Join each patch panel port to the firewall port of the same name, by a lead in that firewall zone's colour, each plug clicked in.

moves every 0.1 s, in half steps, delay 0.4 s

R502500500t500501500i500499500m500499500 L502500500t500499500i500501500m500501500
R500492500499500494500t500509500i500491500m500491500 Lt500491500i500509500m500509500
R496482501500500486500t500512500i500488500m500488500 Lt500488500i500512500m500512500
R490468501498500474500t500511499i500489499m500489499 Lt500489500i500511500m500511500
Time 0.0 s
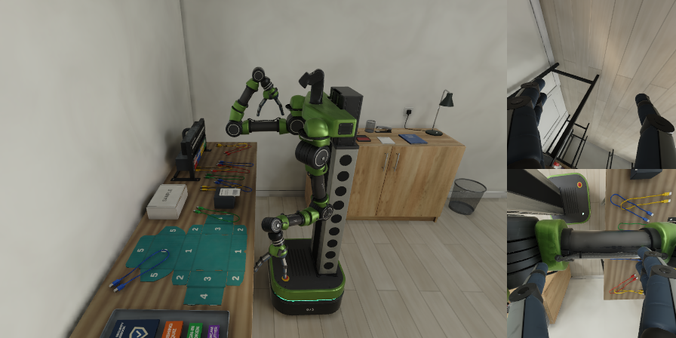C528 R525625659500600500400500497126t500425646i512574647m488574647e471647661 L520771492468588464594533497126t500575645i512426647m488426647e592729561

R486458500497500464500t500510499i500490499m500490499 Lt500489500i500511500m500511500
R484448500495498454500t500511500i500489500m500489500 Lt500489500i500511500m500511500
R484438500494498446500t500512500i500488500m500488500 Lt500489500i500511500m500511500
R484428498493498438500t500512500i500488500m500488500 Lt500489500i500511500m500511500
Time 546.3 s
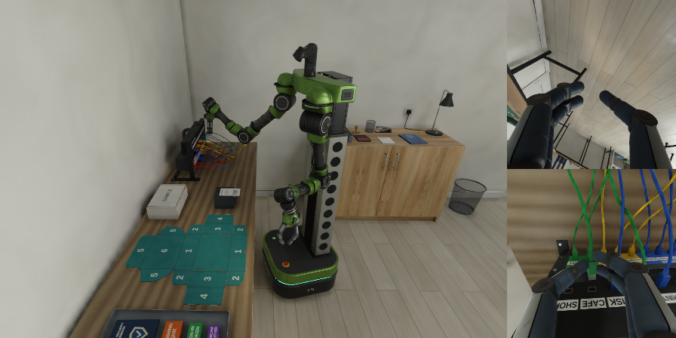C528 R417687753494600494506494400007t500488645i512511647m488513647e488679711 L540745516476588459593533517022t500520646i512481647m488481647e595702598

R488496497
R490498497
R490498497
R492498499
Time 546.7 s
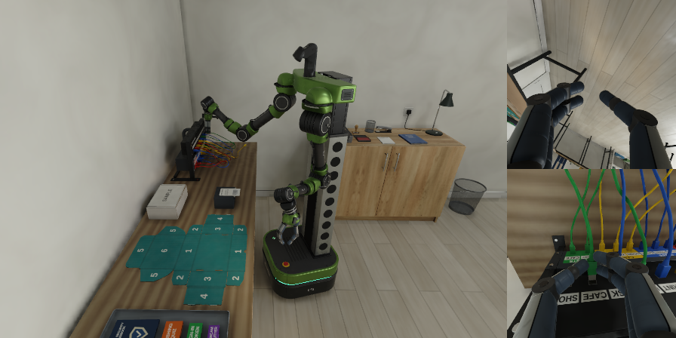C528 R413687754493599489507489401007t500488645i512511647m488513647e485675713 L540745516476588458593533517022t500520646i512481647m488481647e595702598

R492498499
R490498499
R490498499
R490496499
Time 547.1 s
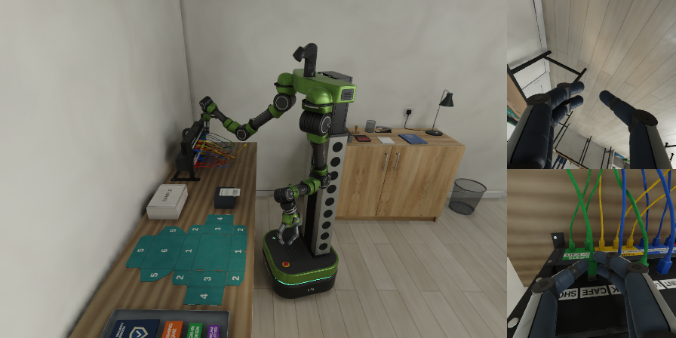C528 R411687754493599489507490401007t500488645i512511647m488513647e484674713 L540745516476588459593533517022t500520646i512481647m488481647e595702598

hold
hold
R496498498
hold
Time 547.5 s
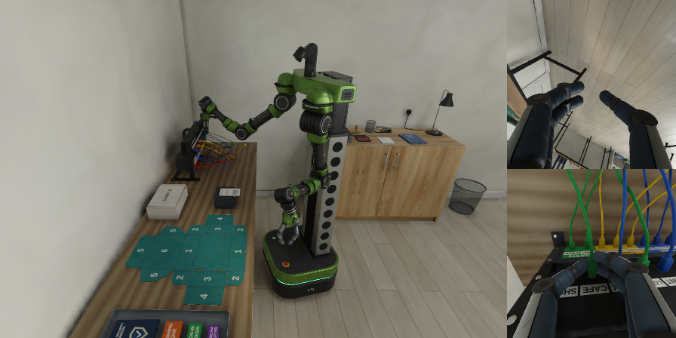C528 R410687754493599489507489401007t500488645i512511647m488513647e483673713 L540745516476588459593533517022t500520646i512481647m488481647e595702598

hold
R494500500500500506500t500512495i500490496m500489496
R492500499499500512500
R488500499m500488496
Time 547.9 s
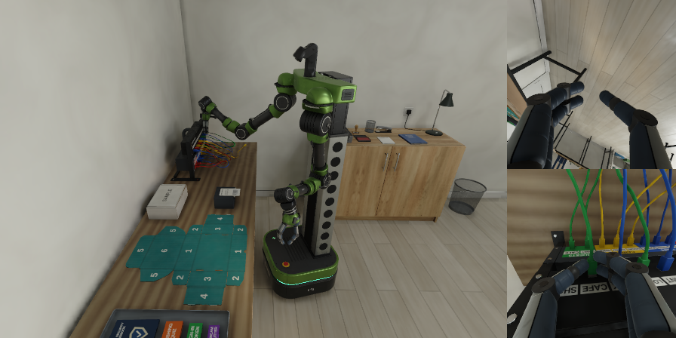C528 R410687754493599489507489401007t500488645i512511647m488513647e483673713 L540745516476588459593533517022t500520646i512481647m488481647e595702598

R486500499t500512495
R482500499
R480500499
R482500499
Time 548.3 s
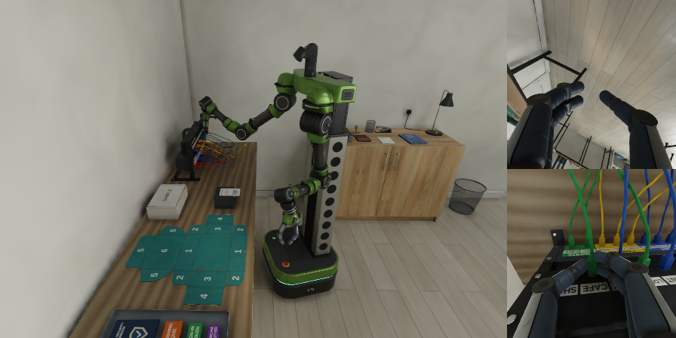C528 R409687754491599489507489401007t500488645i512511647m488513647e483673713 L540745516476588459593533517022t500520646i512481647m488481647e595702598

R480500499
hold
hold
R482500499502500504500
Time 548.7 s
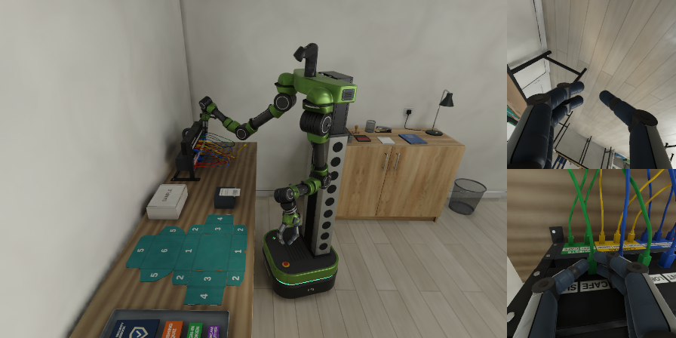C528 R408687754489599488507489401007t500488645i512511647m488513647e483673713 L540745516476588459593533517022t500520646i512481647m488481647e595702598

hold
hold
hold
R492500497
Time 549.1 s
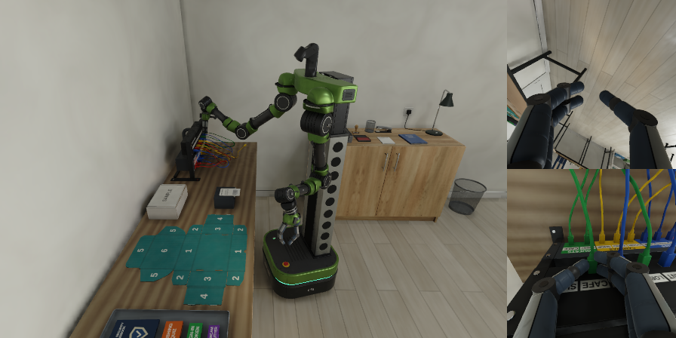C528 R408687754490599488507489401007t500488645i512511647m488513647e483672714 L540745516476588459593533517022t500520646i512481647m488481647e595702598

R502500498i500489496m500488495
Rt500507497i500493497m500492496
Rt500498499i500502499m500500498
R500500498t500492500i500507500m500505499
Rt500492501i500508501m500506500
Rt500493501i500507501m500506500
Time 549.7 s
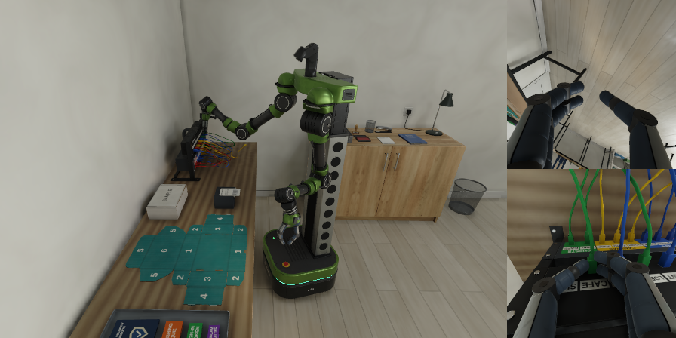C528 R408687754489599489507490401007t500488645i512511647m488513647e483673713 L540745516476588459593533517022t500520646i512481647m488481647e595702598

R502498498t500497501i500503500m500506501
Rm500505501
Rt500501500m500504501
hold
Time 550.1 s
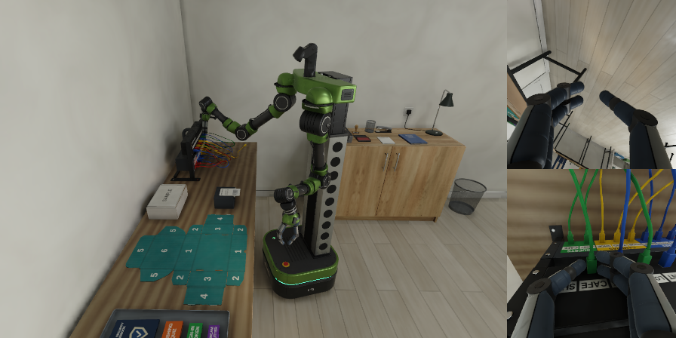C528 R407687754488599489507490401017t500482645i512517646m488516646e484674713 L540745516476588458593533517022t500520646i512481647m488481647e595702598

hold
R512478501500502500500m500501500
R524456504500504500500m500499500
R540440505502514504500
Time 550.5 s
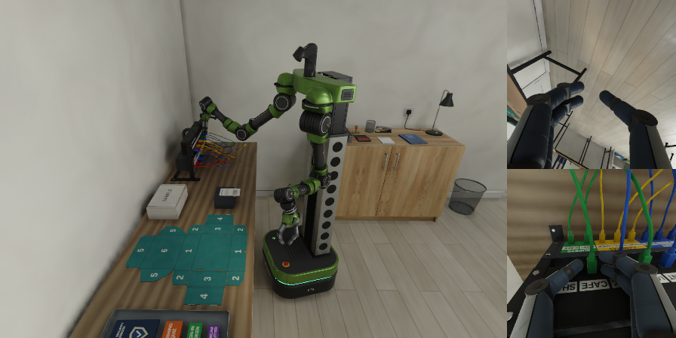C528 R408687754488599489507490401024t500479646i512519646m488521647e484674713 L540745516476588458593533517022t500520646i512481647m488481647e595702598

R556440506503524508500m500498500
R570458505507534515500m500498500
R580478505511538521500
R586496506514538523500
R590508508516540523500
